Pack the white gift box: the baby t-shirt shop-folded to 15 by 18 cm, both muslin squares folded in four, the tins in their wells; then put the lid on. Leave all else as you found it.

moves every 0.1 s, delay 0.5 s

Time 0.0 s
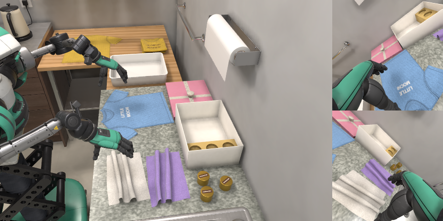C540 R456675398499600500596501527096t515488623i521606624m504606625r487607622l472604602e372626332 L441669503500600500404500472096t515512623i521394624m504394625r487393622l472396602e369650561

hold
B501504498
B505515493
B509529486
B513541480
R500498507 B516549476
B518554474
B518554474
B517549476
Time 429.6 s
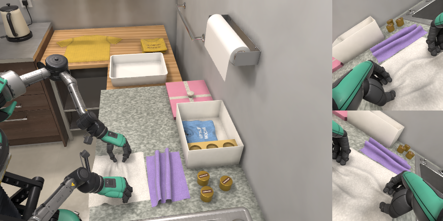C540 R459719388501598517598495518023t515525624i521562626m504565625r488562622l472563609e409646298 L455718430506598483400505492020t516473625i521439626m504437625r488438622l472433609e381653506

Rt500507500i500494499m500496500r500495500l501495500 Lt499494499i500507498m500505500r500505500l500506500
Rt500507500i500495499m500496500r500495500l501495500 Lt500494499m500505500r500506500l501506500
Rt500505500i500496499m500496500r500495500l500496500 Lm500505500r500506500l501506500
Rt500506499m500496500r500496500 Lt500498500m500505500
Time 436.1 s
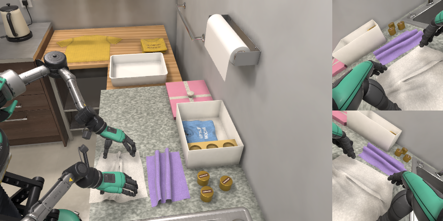C540 R459712388502598517598495518096t513486622i522606624m504606626r487607621l472602604e408643297 L455712430506598483400505492096t516512623i521394624m504394625r487394622l472397603e380649506

R499502502498496500500t501504500i500493499m500496500r500495500e502495504 L499501502503504501500t500488500i500513500m500513500r500511500l500511502
R500502502497495500500t500503500i500499499m500496500r500498500 L499501503503504501500t500494500i500512500m500512500r500513500l500504501
R500502502497496500500t500506500i500499500m500498500 L499501503503504500500t500495500i500506500m500505500l500503500
R499502502497496499500t500502500m500499500 L499501502503505500500t500498500i500501500r500505500
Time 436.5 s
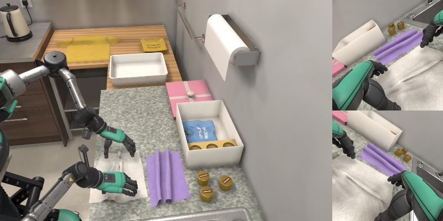C540 R459712388502599517598495519091t514495624i521601626m504602626r487601621l473596606e408643297 L455712430506599484400505492089t515504624i521399625m504399625r487398622l473403606e380649506

R499502503497496499500m500499500r500499500 L499501502503505501500t500492500i500502500m500499500r500502500l500502500
R499502503497496500500 L499501503503504501500t501500500i500501500m500501500
R500502502497496500500t500499500 L499501503503504500500t500496500i500504500m500502500
R500502502497495500500 L499501503503504500500t500502500i500501500m500503500
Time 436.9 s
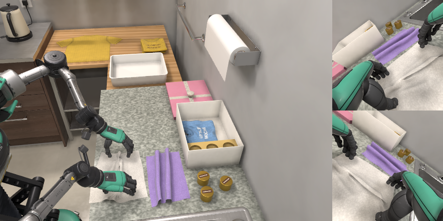C540 R459713389501599513597496525077t515501624i521592625m504594625r487593621l473593607e409641298 L454712431504599488400504498060t515491624i521416625m504416625r487414622l473413609e380649506

R499502502497495500500 L499501502503504501500
R499501502497497500500 L499501502502503501500
R500501501498498500500 L499501501501502500500
hold
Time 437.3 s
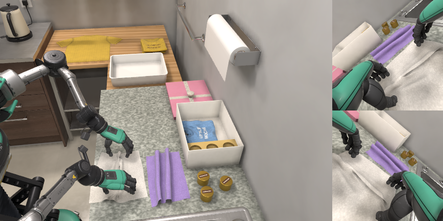C540 R459714390500600509595497531075t515502624i521591625m504592625r487592621l473593607e410641300 L454713433503600492400503505055t515487624i521418625m504416625r487417622l473416609e380648507

R499500500 L500500500500501500500
hold
L500500500
hold
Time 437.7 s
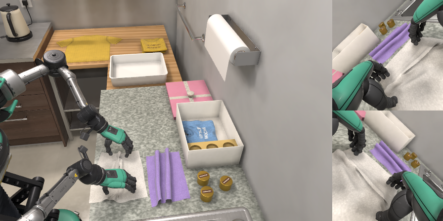C540 R458715391500600504593498536075t515502624i521591625m504592625r487592621l473593607e411640302 L453714434502600496401502510054t515488624i521419625m504418625r487417622l473416609e379648507

R500502500 L500502500
R500504500 L499505500
R500506500 L499507500
R500507500 L500508500
R500507500 L500508500
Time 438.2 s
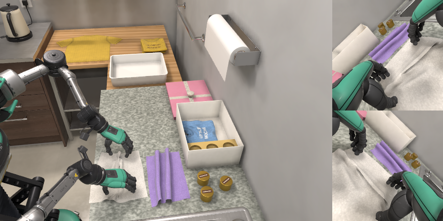C540 R458715391500600504593499537075t515502624i521591625m504592625r487592621l473593607e411640302 L453714434502600496401502511054t515488624i521419625m504418625r487417622l473416609e379648507

R500507500 L500507500
L500504500
hold
hold
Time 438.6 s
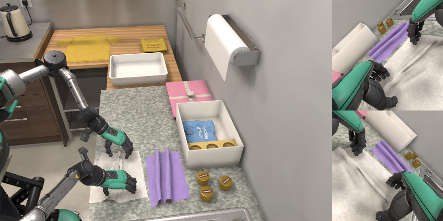C540 R458717391500600504593499537075t515502624i521591625m504592625r487592621l473593607e411641302 L453716434502600496401502511054t515488624i521419625m504418625r487417622l473416609e379649507

Rt500502500i500498500m500498500r500498500l500495502 Lt500499500i500502500m500501500r500502500l500501500
Rt500508500i500493500m500493500r500492500l500488502 Lt500493500i500507500m500507500r500507500l500507500
Rt500513500i500488500m500488500r500487500l500484501 Lt500488500i500512500m500512500r500512500l500511500
Rt500513500i500488500m500488500r500488500 Li501512500m500511500r500512500l500511500
Rt500512500i500488500m500488500r500488500l500491500 Lt500489500i501505500m500510500r500507500l500510500
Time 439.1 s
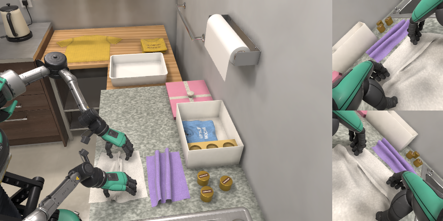C540 R458720391500600504593499537075t515502624i521591625m504592625r487592621l473593607e412643302 L453718434502600496401502511054t515488624i521419625m504418625r487417622l473416609e380650507

R500501500t500510500i500489500m500489500r500490500 Lt500497500i500504500m500504500r500505500l500505500
Rt500509500i500495500m500495500r500495500 Lt500497500i500503500m500503500l500503500
Rt500503500i500496500m500495500r500496500 Lt500499500i500501500m499500500r500505500l500503500
Rt500503500m500498500 Lt501494499i500502500m500502500r500505500l500505500
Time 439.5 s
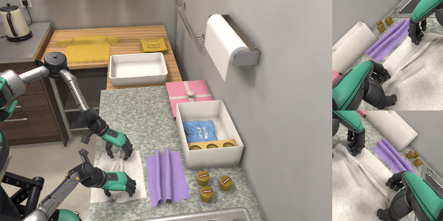C540 R458719391500600504593499537058t515510624i521582625m504583625r487582621l473579609e412642302 L453718434502600496401502511038t515481624i521428625m504427625r487426622l473424609e380650507

Ri500497500m500499500r500495500l500496500 Lt501489498i500504499m500503500r500505500l500505500
Rt500507499i500495499m500498500r500494500l500494500 Li500505499
Rt501510498i500494499m500497499r500494500 Lt500493498i500504499m500503499r500503500l500503500
Ri500495499l500496500 Lt500498500m500502500r500503500l500503500
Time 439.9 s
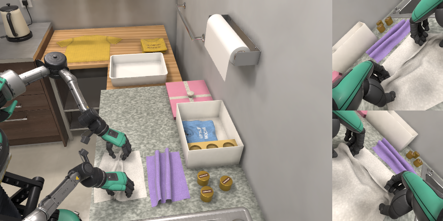C540 R458719391500600504593499537036t515521624i521571625m504572625r487572621l473573610e412642302 L453718434502600496401502511026t515475624i521434625m504433625r487433622l472431609e380650507

Rt500504500m500498500r500497500l500497500 Lt500502500
Rt500499500 Lt500504501i500499500
Rt499498501m500499501r500498500l500498500 Li500499501r500501500l500501500
Rt500498501i500500501r500498500l500498500 Lt500503501
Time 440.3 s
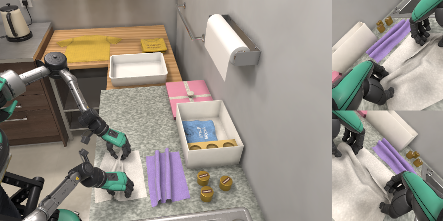C540 R458720391500600504593499537029t515525624i521567625m504570625r487566621l473568610e412642302 L453719434502600496401502511013t516466623i521437624m504436625r487438622l472436609e380650507

Rt500498501m500499500
Rm500499500r500498500l500498500 Lr500501500l500501500
Rt500504499i500497499m500497499r500498500l500498500 Lt500496499i500502499m500501500
Rt500507498i500495498m500496499 Lt500493499i500504499m500502500
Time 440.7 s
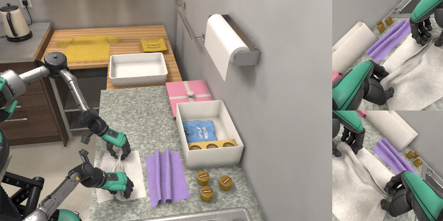C540 R458720391500600504593498537020t516530623i521563624m504567625r488563621l473565610e412643302 L453719434502600496401502511013t516467623i521438624m504438625r487441622l472439609e380650507

Ri500495499 Lt500493498
Rt500505499r500499500 Lt500495499i500503500m500502500r500501500
Rm500499500l500499500 Lt500496499i500503499m500502499r500502500l500501500
Rt500503500i500498500m500498500r500498500 Li500502500m500502500l500502500
Rl500498500 Lm500502500
Rt500502500i500498500r500498500 Li500501500r500501500
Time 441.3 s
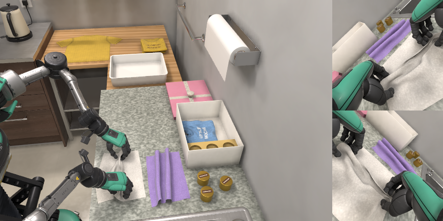C540 R458720391500600504593499537016t515532623i521561624m504564624r488559621l473561610e412643302 L453719434502600496401502511011t516466623i521439624m504439625r487442622l472441609e380650507

Rt500502499i500498499m500498500r500498500l500498500 Lt500498500i500502500m500502500r500501500l500501500
Ri500497499r500498500l500498500 Lr500502500l500502500
Rt500502499m500498500
Rt500502500 Lt500498500i500502500m500502500r500502500
Lt500497499l501501500
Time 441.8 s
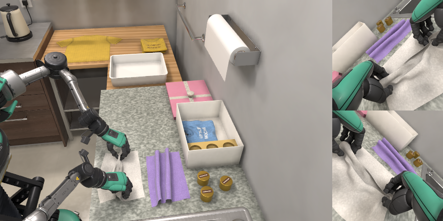C540 R458720391500600504593499537006t516538622i521557624m504561624r488557621l472560610e412643302 L453719434502600496401502511002t516460622i521443624m504442624r487444622l472442609e380650507

Rr500499500l500499500 Li499503499l500501500
Rm500499500 Lt500496499m500502499r500502500l500502500
Rt500503500i500498500
Rr500499500 Li500503499
Ri499497500m500498500l500499500
Rt501504499i499496499r500498500l500498500
Rm500497500 Lm500502500
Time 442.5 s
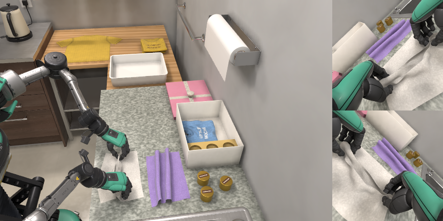C540 R458720391500600504593499537003t515539622i521556624m504559624r488555621l472557610e412643302 L453719434502600496401502511000t516459622i521445624m504444625r487447622l472445609e380650507

R500500500i500496499r500498500l500498500
Rt500505499
Ri500495499 Lm500502499
Rm500497499r500499500l500499500 Lt500496499
Rt500506498
Ri500495498r500499500l500498500 Lm500502499
Ri500494498r500499500 Li500504499l500501500
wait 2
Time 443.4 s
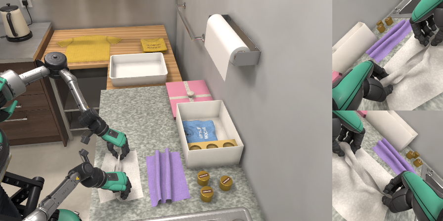C540 R458720391500600504593498537001t515539623i521555625m504557625r488552621l472554610e412643302 L453719434502600496401502511000t516459623i521445625m504445625r487449622l472446609e380650507

R500498500500500499500 L500498500r500501500
R500494500 L500494500500500499500t500495499e499494501
R500488500501500498500 L500488500500500498500
R500483500501500497500 L500484500500500498500t500495498m500503499
R500480500501500497500e496491496 L500481500500500497500i500505498
R500478500501500497500e496490497 L501479500500500497500t500495498l500501500
R502477500501500497500e496490497 L502477501500500497500
